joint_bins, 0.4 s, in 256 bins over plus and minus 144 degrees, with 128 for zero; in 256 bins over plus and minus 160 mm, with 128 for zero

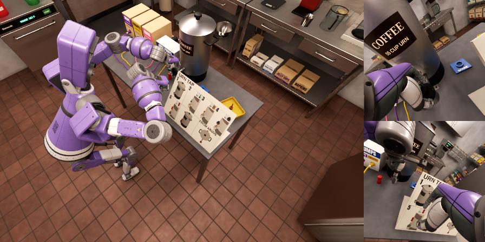R joints 143 58 -81 133 81 -100 84, 436 -181 1076, 0 0 -100, 97 -22 0, 20, tips 15 22 124, 15 71 125, 7 44 74, -10 40 66. L joints 129 10 -88 78 61 -86 77, 624 -38 995, 0 0 -100, -99 -15 0, 35, tips 19 -20 124, 24 -72 126, 5 -70 125, -10 -41 59. Torso joints 359. Base. Camera 123 -765 1872, 31 39 -87, 79 -61 0

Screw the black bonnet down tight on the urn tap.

128 128 128 128 128 128 128 55 128 128 128 128 128 128 128 128 128 128 128 128 128 130 129 129 128 131 123 54 128 122 125 127 131 127 128 130 127 128 127 126 128 128 128 128
